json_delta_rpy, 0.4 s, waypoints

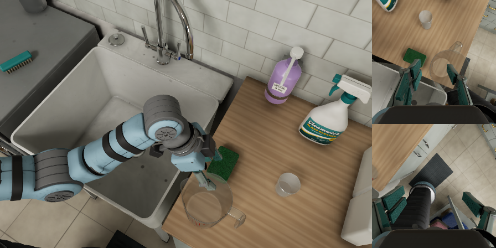R 552 -211 1128, 0 0 -100, 0 -100 0, 120. L 584 187 1092, 37 -19 -91, -36 -93 5, 60. Camera 470 -2 1709, 13 46 -88, 96 -28 0

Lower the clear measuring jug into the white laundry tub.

{"right": {"position": {"x": 0.1, "y": 0.0, "z": 0.0}}, "left": {"position": {"x": 8.9, "y": 2.3, "z": -70.5}, "rotation": {"roll": 0.4, "pitch": 0.2, "yaw": -9.7}}}
